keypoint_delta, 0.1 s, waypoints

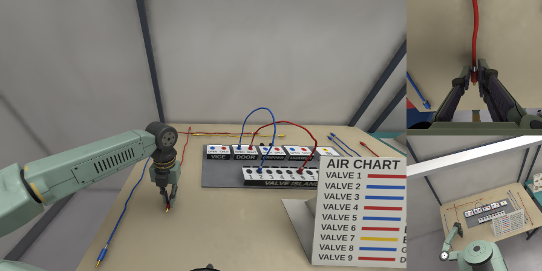R -120 466 282, -1 98 -17, 100 0 -9, 14. Base. Camera 514, 0 57 82, 100 0 0

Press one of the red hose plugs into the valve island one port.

R509473486513501513486501512 B500500500
